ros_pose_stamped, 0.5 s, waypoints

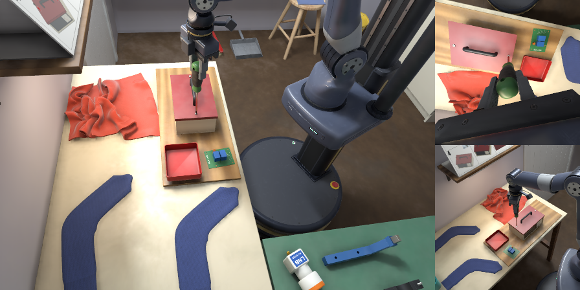R 490 -160 281, 0 -1 -100, -6 100 -1, 32. Base. Camera 857 418 843, -38 -47 -80, -83 55 8
pose: {position: {x: 0.4902, y: -0.1600, z: 0.2811}, orientation: {x: -0.031, y: 1.000, z: -0.006, w: 0.001}}
gripper: {position: 0.0323}
base: {forward: 0.0000, left: 0.0000, turn_left: 0.000}

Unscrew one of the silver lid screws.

pose: {position: {x: 0.4938, y: -0.1598, z: 0.2787}, orientation: {x: -0.560, y: 0.828, z: -0.006, w: -0.003}}
gripper: {position: 0.0007}
